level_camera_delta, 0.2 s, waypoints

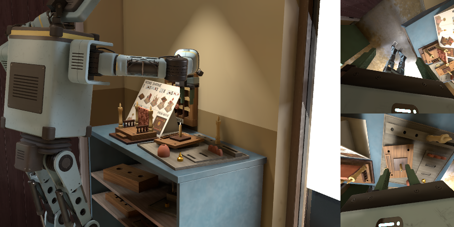R 84 389 2113, 0 100 0, 78 0 -62, 43. L -548 189 2415, 0 100 0, 99 0 -17, 110. Base. Camera 610, 0 21 98, 100 0 0

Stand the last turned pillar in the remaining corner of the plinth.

R549499476500503500500 L500500500
